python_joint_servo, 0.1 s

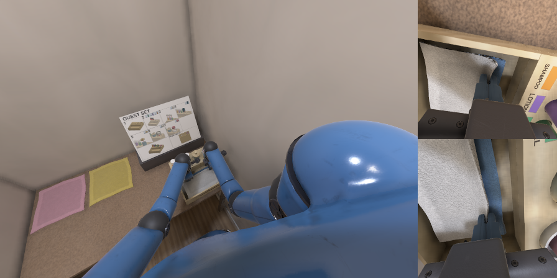R joints 7 10 82 0 -91 -97, 492 -271 50, 0 -1 -100, 100 0 0, 4. L joints -38 31 50 0 -81 128, 492 -107 49, 0 0 -100, 100 0 0, 4. Torso joints 810. Base. Camera 97 -37 911, 55 -31 -78, -49 -87 0
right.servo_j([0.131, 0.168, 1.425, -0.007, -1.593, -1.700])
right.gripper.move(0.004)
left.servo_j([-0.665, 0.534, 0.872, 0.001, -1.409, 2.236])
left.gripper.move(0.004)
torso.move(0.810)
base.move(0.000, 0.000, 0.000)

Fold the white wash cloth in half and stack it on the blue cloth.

right.servo_j([0.130, 0.186, 1.384, -0.007, -1.568, -1.700])
right.gripper.move(0.002)
left.servo_j([-0.660, 0.561, 0.807, 0.000, -1.369, 2.232])
left.gripper.move(0.002)
